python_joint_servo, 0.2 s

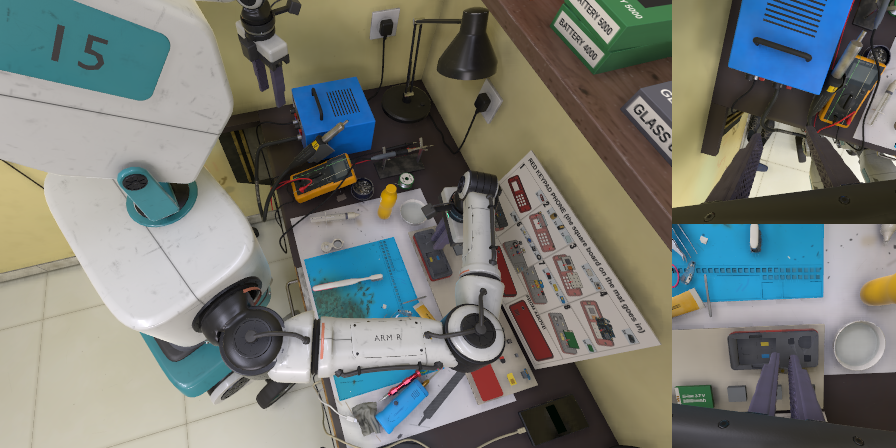R joints 88 43 -94 80 91 -84 -107, 535 -270 64, -2 1 -100, 59 81 0, 13. L joints 126 53 -109 106 113 -94 50, 423 259 250, 0 0 -100, 0 -100 0, 60. Torso joints 304. Base. Camera 82 -364 898, 31 33 -89, 75 -66 2
right.servo_j([1.532, 0.749, -1.647, 1.393, 1.587, -1.474, -1.867])
right.gripper.move(0.013)
left.servo_j([2.199, 0.921, -1.908, 1.848, 1.972, -1.640, 0.875])
left.gripper.move(0.060)
torso.move(0.304)
base.move(0.000, 0.000, 0.000)

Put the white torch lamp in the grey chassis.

right.servo_j([1.518, 0.715, -1.674, 1.381, 1.591, -1.439, -2.019])
right.gripper.move(0.010)
left.servo_j([2.197, 0.922, -1.909, 1.851, 1.969, -1.637, 0.876])
torso.move(0.305)
